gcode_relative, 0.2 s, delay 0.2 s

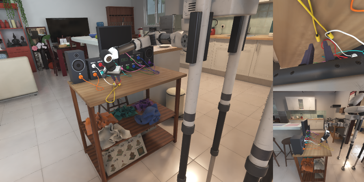R 713 201 859, 33 -41 -85, 78 63 0, 26. Base. Camera -242 671 1209, 77 -51 -39, -57 -82 -5

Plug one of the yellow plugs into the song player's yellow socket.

G91 G1 X0.4 Y-0.3 Z-0.4
